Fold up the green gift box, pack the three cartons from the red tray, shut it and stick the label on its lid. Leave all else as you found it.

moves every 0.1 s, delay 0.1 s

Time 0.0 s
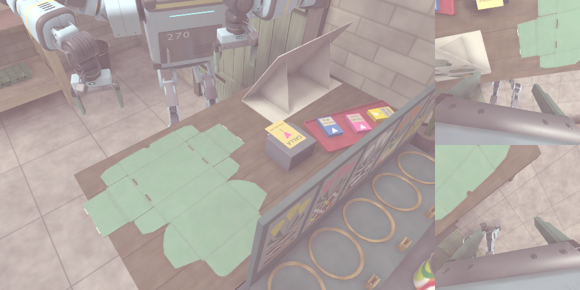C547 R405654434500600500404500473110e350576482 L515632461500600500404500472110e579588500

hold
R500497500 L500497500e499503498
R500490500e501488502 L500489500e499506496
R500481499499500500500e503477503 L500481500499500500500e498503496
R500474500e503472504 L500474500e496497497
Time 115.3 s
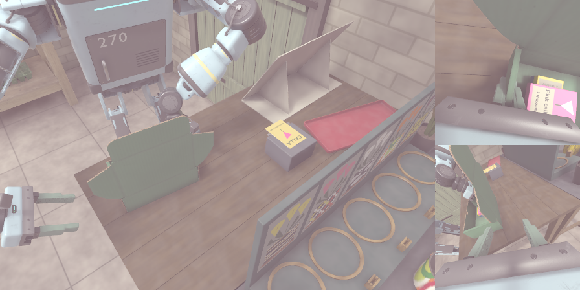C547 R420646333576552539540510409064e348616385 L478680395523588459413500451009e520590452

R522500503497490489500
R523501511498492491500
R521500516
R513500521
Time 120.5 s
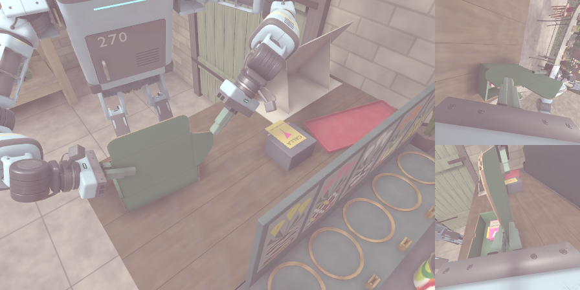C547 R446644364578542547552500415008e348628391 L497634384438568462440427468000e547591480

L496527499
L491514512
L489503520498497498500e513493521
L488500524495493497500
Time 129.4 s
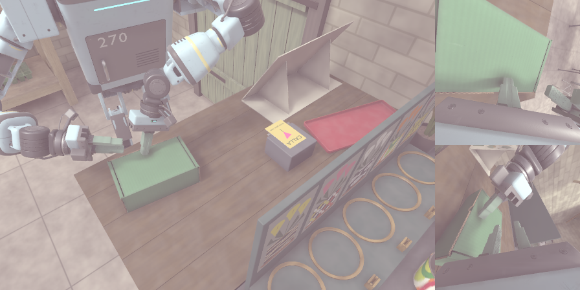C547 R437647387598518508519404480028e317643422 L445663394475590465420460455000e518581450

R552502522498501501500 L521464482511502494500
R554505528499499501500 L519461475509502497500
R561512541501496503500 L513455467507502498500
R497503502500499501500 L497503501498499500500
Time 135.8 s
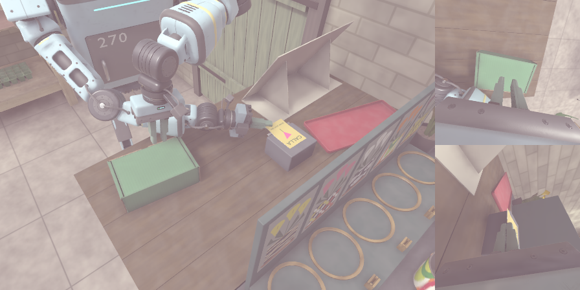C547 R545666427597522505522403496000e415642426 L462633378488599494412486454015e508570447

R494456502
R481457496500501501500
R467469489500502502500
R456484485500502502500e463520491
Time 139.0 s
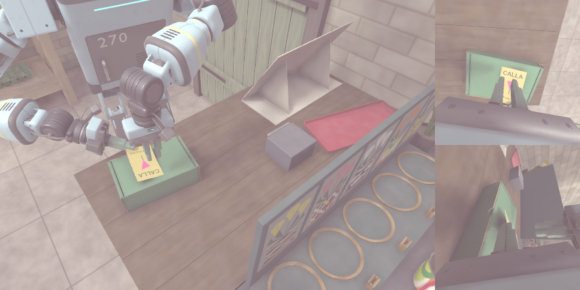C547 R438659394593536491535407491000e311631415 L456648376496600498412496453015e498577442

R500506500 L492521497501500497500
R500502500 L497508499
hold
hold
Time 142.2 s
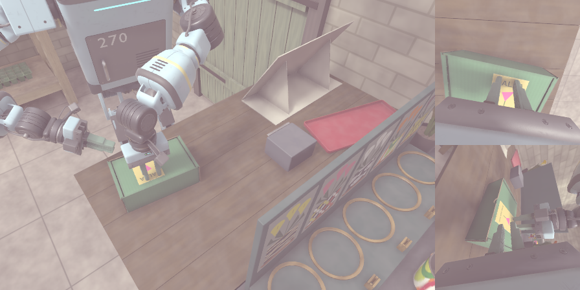C547 R424656392593537492536407490013e301611412 L453665375500600500412500453025e489589439

R489500493500500501540e495490502 L498496502
R488500490500500501540 L494498507
R488500489500500500540 L491499513
R487500488500500499532 L489500515
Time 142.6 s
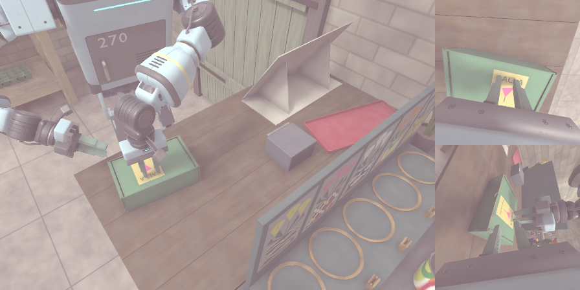C547 R419655388592538491537408490035e299606412 L452664377500600500412500453025e490587439

R487499488 L488500515
R486499486500500500500 L489501514501500500500
R483500476 L493505509
R480501466e498511509 L497510504
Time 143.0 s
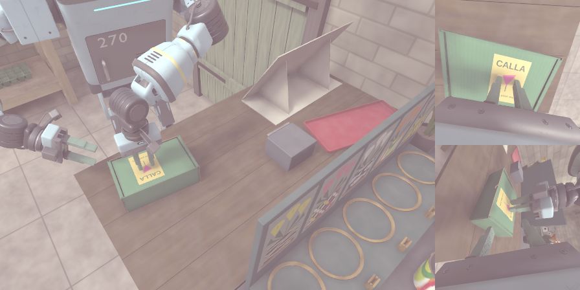C547 R412655382592537492536407490059e296607417 L447664383500600500412500453025e493585440

R486502475e500512507 L499512501
R494501490 L500509499
L500508500
L500507500
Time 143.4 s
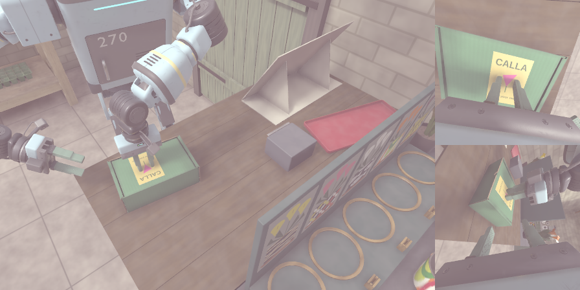C547 R407655374592537492536407490059e296611420 L447666383500600500412500453025e492586440

L500501500
L499493502
L492491515
L484494529e508483503
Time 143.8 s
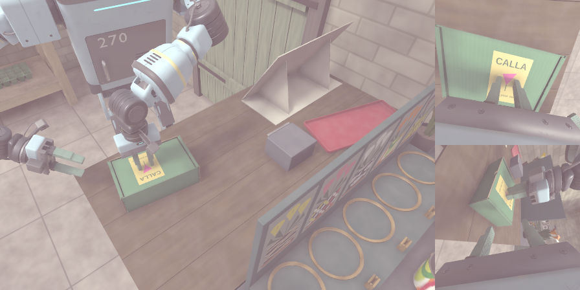C547 R407655374592537491536407489059e296611420 L447665384500600500412500453025e493585440

L486503525
L495510511
L499512501
L500510499
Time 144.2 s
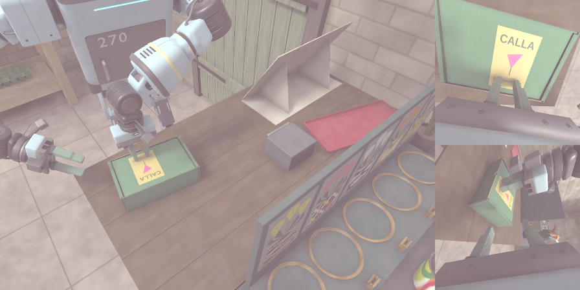C547 R407655374592537491536407489059e296611420 L442667392500600500412500453025e495582440

L500508500
hold
hold
hold
hold
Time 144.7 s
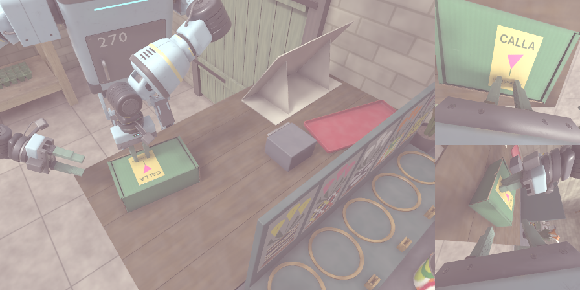C547 R407655374592537491536407489059e296611420 L442667392501600499412500453025e494582440

hold
hold
R501501498
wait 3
L504491501
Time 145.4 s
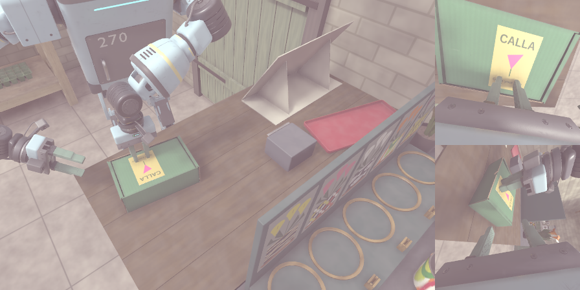C547 R408655374592537491536407489059e296611420 L442667392501600500412500453025e494582440

L510474503501500501540
R500499499 L520466506500500501540
L529471512500500500540
L535479514501500500531
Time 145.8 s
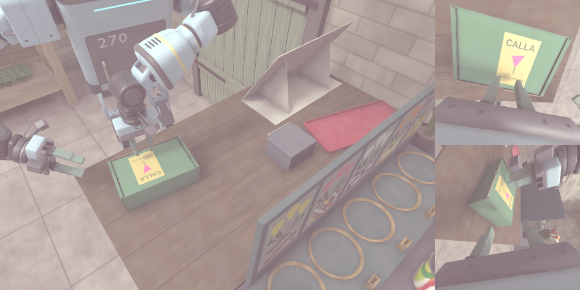C547 R408655374592537491536407489059e296611420 L447658393500600500412500453039e500577442

L538483514e532483518
L538486515
L536486514
L522492509
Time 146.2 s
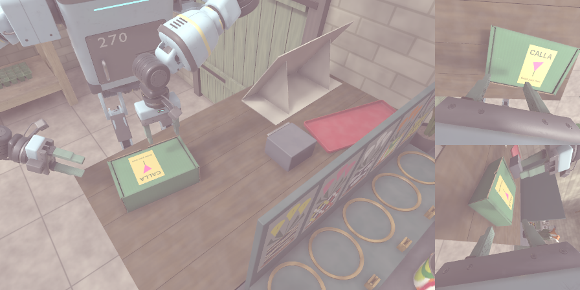C547 R408655374592537491536407489059e296611420 L460651399500600500412500453070e514569450

L508497503
hold
hold
hold
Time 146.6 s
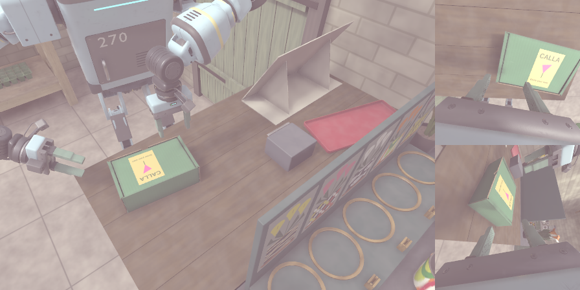C547 R408655374592537491536407489059e296611420 L468648402500600500412500453070e519568453

hold
hold
hold
hold
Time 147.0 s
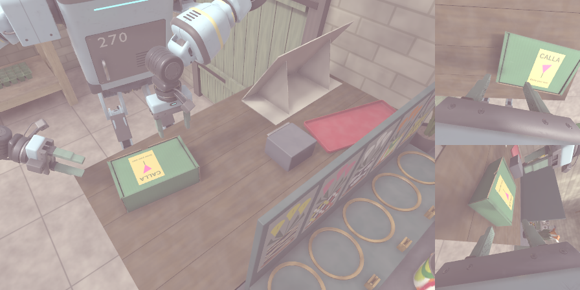C547 R408655374592537491536407489059e296611420 L468648402500600501412500453070e519568453

hold
hold
hold
hold
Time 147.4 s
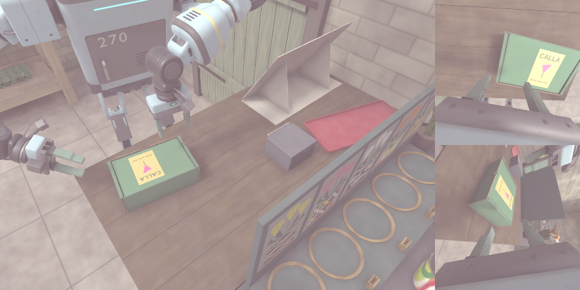C547 R408655374592537491536407489059e296611420 L468648402500600501412500453070e519568453

hold
hold
hold
hold
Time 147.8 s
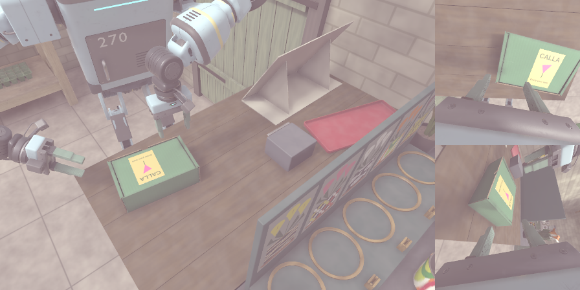C547 R408655374592537491536407489059e296611420 L468648402500600501412500453070e519568453

done
